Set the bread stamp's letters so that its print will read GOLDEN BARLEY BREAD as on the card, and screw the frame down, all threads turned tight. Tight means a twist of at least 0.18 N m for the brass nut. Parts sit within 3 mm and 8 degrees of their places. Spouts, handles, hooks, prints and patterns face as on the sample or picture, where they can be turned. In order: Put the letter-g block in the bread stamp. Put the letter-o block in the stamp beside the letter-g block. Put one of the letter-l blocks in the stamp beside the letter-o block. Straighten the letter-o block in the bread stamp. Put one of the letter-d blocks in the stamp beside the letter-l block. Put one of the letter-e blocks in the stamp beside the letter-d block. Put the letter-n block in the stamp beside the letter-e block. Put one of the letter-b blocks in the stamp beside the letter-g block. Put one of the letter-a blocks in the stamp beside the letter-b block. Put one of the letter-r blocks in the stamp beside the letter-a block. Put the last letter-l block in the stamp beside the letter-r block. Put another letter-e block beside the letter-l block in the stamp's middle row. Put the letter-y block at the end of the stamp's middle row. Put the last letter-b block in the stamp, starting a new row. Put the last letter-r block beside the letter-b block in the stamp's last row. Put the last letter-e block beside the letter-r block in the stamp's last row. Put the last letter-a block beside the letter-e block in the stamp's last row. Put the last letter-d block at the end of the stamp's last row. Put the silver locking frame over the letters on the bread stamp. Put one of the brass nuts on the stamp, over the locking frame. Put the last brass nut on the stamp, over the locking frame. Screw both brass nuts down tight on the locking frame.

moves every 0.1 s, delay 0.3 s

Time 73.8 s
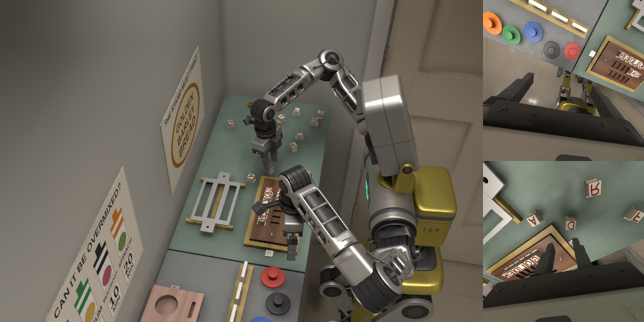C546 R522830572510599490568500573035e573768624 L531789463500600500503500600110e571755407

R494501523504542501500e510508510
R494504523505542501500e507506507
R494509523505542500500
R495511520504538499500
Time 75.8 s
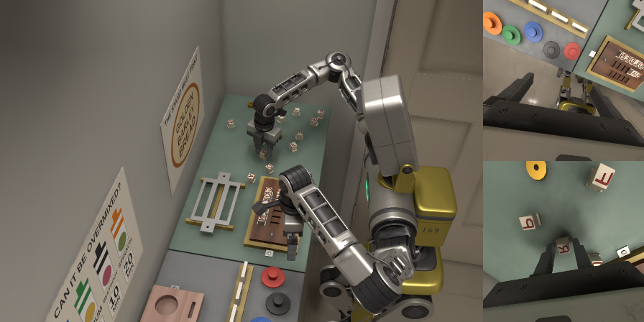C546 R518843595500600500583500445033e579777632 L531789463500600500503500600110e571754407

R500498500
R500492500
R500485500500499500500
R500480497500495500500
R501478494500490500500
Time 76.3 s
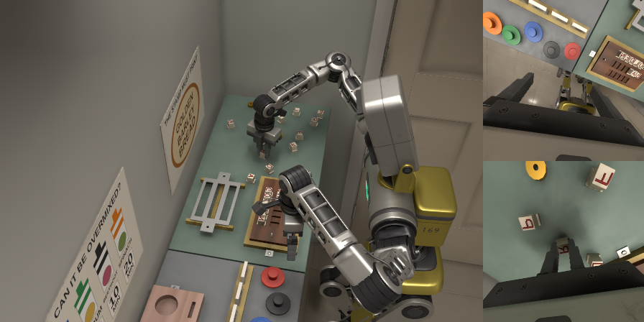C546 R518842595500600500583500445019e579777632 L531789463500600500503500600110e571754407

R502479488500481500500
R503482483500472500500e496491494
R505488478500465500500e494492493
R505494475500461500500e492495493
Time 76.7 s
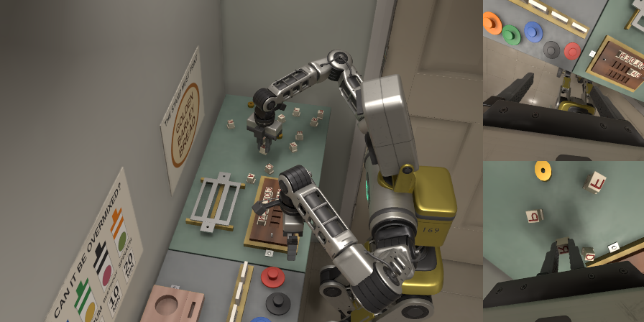C546 R518834593500600500589500455019e579774631 L531789463500600500503500600110e571754407

R505498474500459499500e489497492
R504500475500458499500e489498492
R504500475500458500500e489499492
R505500474499458500500e489499492
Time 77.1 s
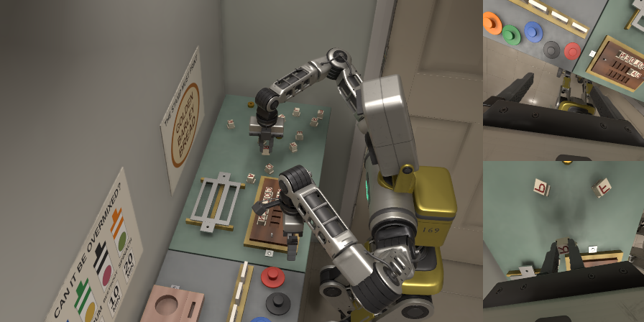C546 R520829583500600500600500507019e575771628 L531789463500600500503500600110e571754407

R505500474499458500500
R505500475500458500500
R505500475500458500500
R505500475500458500500e487499488
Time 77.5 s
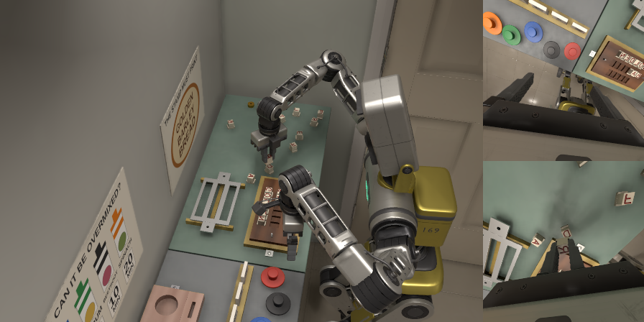C546 R522829572500600500575500566019e570771624 L531788463500600500503500600110e571754407

R505501475500458500500e487498487
R504500475500458500500e486500486
R504500475500458500500e486501486
R505500475499459500500e486502485
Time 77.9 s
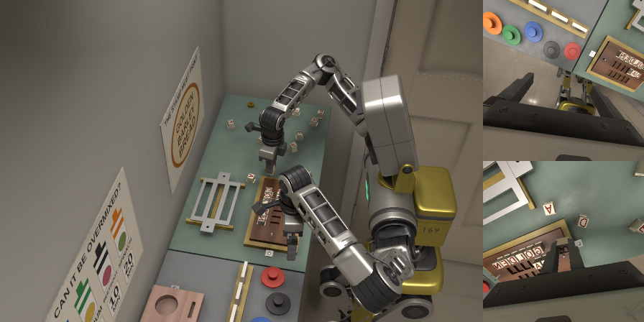C546 R523829561500600500521500598019e564771619 L531789463500600500503500600110e571754407

R505500474499459499500e486502484
R505500474500458500500
R504500475500458500500
R505500476500459500500
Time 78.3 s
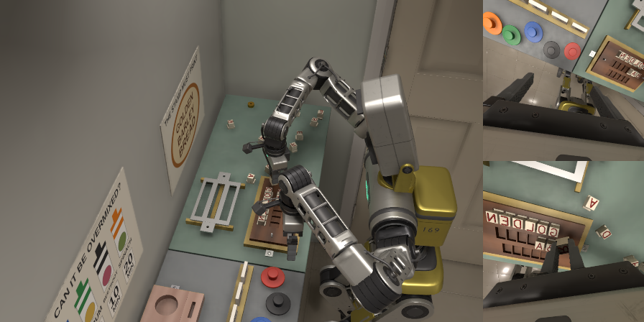C546 R525829549500600500459500591019e557772612 L531789463500600500503500600110e571754407

R505501478500462500500e489502483
R504502480500468500500
R502504486500477500500
R501506492500486500500
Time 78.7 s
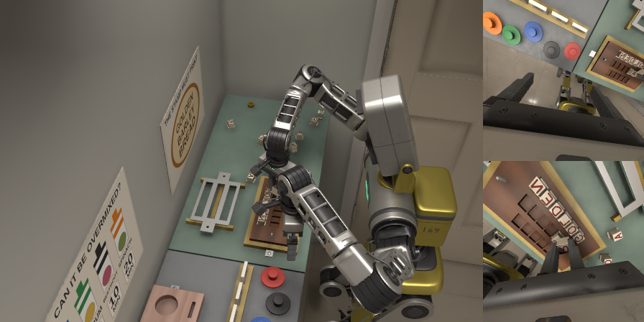C546 R527829538500600500413500550019e551773605 L531789463500600500503500600110e571754407

R501504497499494500500
hold
R500500500500500500500
hold
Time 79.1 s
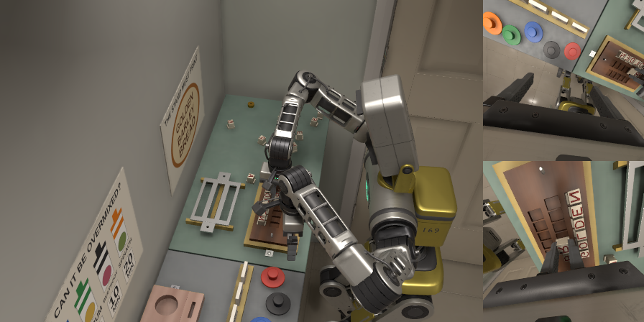C546 R528831533500600500402500521019e549775602 L531789463500600500503500600110e571754407

R500502500
R500507501
R500513501
R500514501
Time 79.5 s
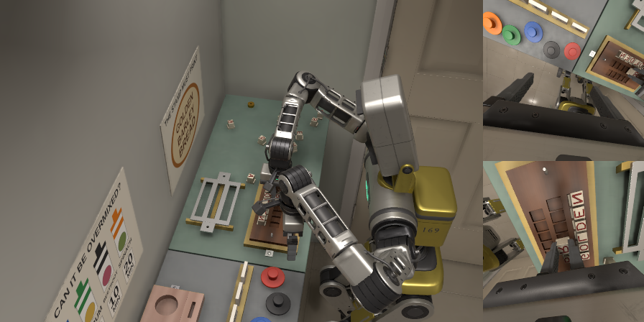C546 R528831533500600500402500521019e549775602 L531789463500600500503500600110e571754407

R500512500
R500509500
R500507500
R500505500
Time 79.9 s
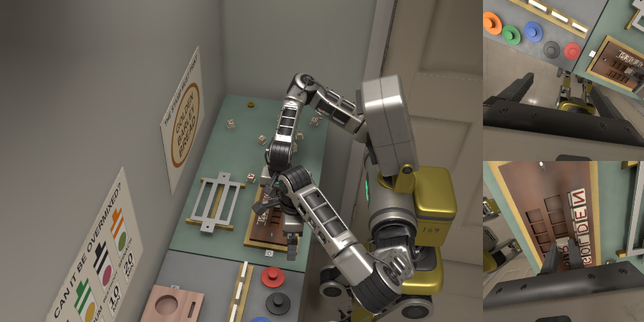C546 R528836533500600500402500521019e548778602 L531789463500600500503500600110e571755407

R500504500500500500510
R500502500500500500507
hold
hold
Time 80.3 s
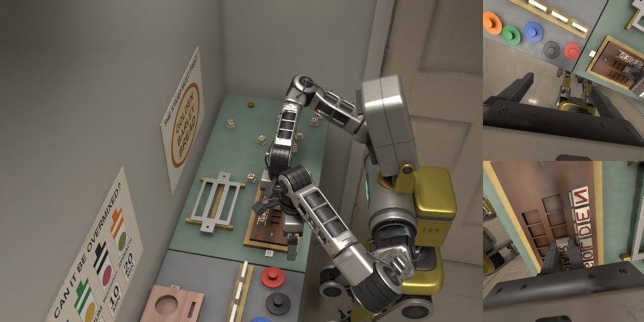C546 R528839533500600500402500521019e547779602 L531789463500600500503500600110e571755407

R500498500
R500489500
R500480501500501500500e504488500
R501480506500505500500e507487504
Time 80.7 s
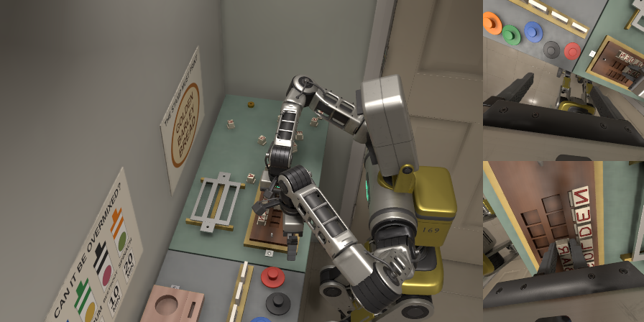C546 R528839533500600500402500521026e547779602 L531789463500600500503500600110e571755407

R502485513500510500509
R504492525500519500500
R506498536500528500500
R507500546500535500500
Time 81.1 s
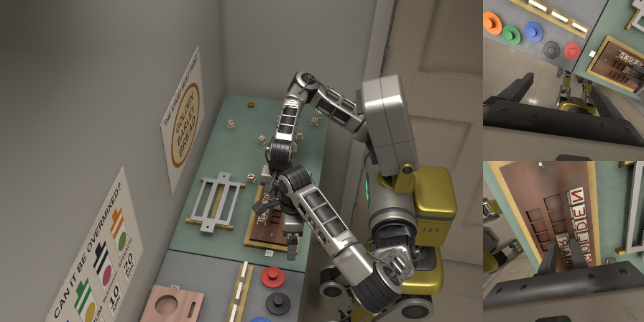C546 R528832535500600500403500526026e550775605 L531789463500600500503500600110e571755407

R508500551500539500500e534502540
R508500553501541500500e538503539
R509500554501542499500e540508536
R509500554500542499500e542512533
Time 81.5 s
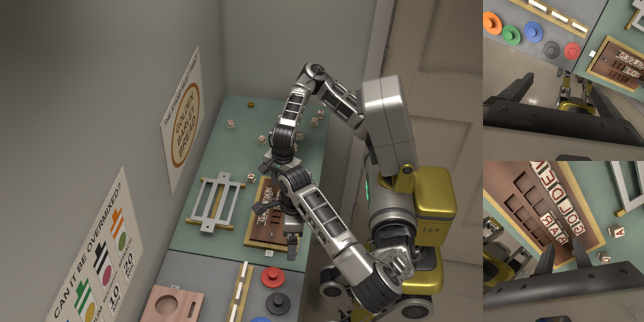C546 R531831552500600500425500566035e563775620 L531789463500600500503500600110e571754407

R509500554500542500500
R508500553501542500500
R508500553501541500500
R508500554501541500500
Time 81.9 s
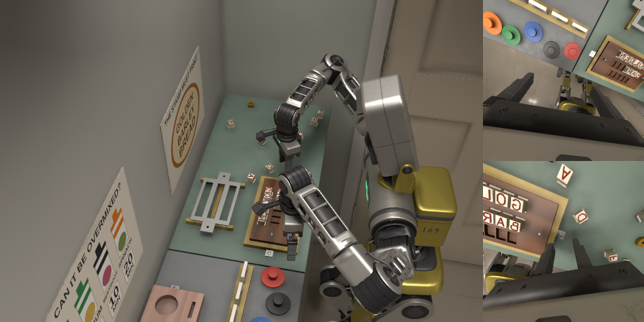C546 R536831575500600499479501598035e582780635 L531789463500600500503500600110e571754407

R509500554500542500500
R508500553500542500500
R508499553501541500500
R508499554501541499500
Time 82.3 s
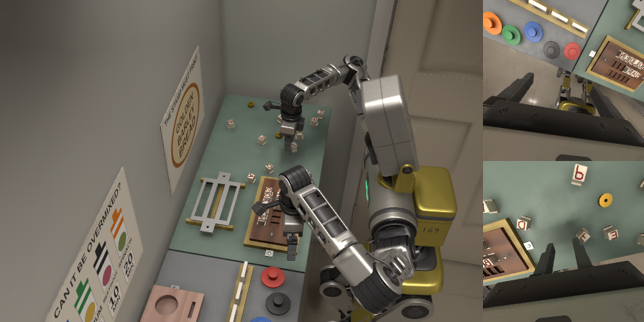C546 R540831599500600500541500591035e600790642 L531789463500600500503500600110e571755407

R508500554500542500500
R508503554501542500500
R508506553501541500500
R507509548501537500500
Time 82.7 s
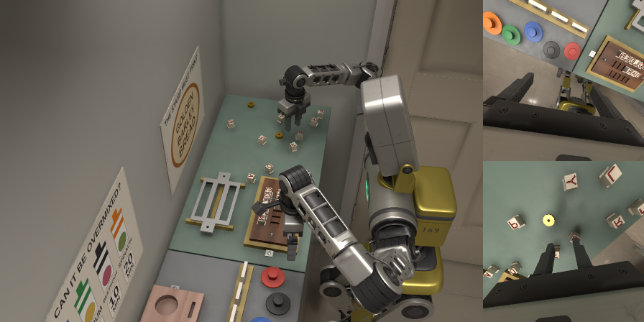C546 R545831622500600499587500549035e612798643 L531789463500600500503500600110e571754407

R506510541501531500500
R504509529501522500500
R502507517500513500500
R500504508500506500500
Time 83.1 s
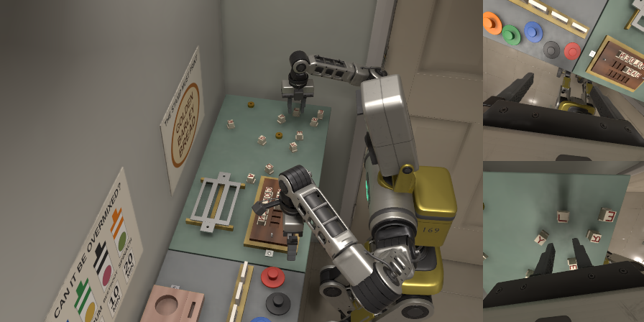C546 R549834644500600500600500492035e618802643 L531789463500600500503500600110e571754407

hold
hold
hold
hold
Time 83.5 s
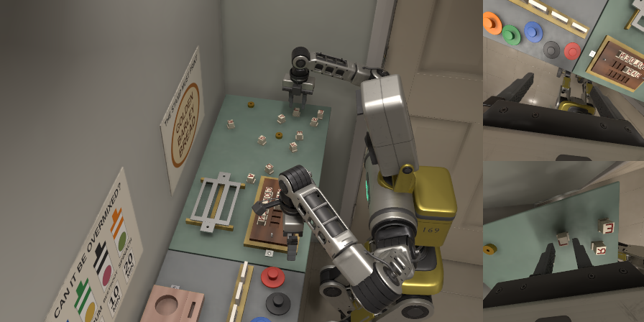C546 R550836651500600499596500474035e619802643 L531789463500600500503500600110e571754407

R500508499
R500516499
R501515500
R500510501
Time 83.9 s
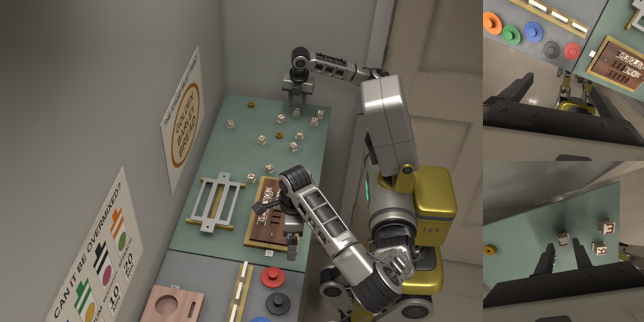C546 R550837651500600500597500474035e619802643 L531789463500600500503500600110e571754407

R500506500
R500503500500500500465
hold
hold
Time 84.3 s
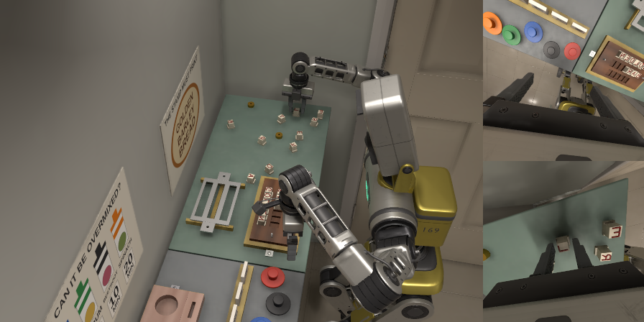C546 R550842651500600500597500474035e620803643 L531789463500600500503500600110e571754407

hold
R500499500
R500492500
R500484499
R499480494500496500500
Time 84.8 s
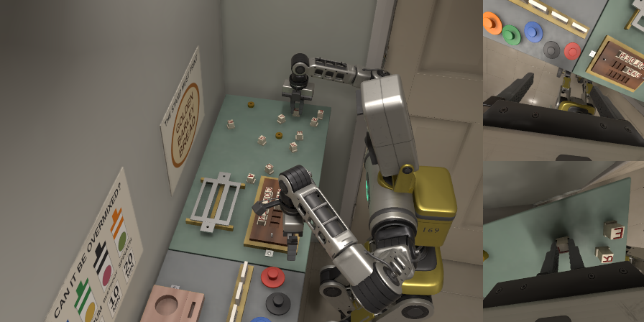C546 R550843651500600500597500474019e620803643 L531789463500600500503500600110e571754407

R498479487500490500500
R495479474500480500500
R494482462500472500500
R492488452500465500500
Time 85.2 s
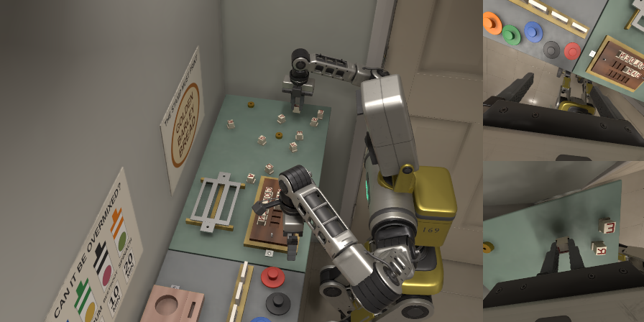C546 R550835648500600500598500481019e618802643 L531789463500600500503500600110e571754407

R491494446500460500500
R491498443500458500500
R491500443499458499500
R491500443499458499500e471483496
